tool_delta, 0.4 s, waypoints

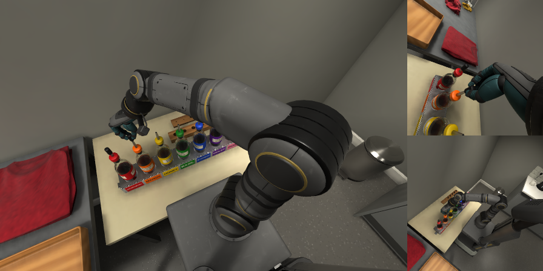R -227 441 299, 0 100 0, -100 0 8, 6, tips 14 28 104, 18 47 105, 3 45 105. Base. Camera 733, 0 83 56, 100 0 0

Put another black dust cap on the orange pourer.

R499502506500500500494t500506498i499495498m501497498 B500500500
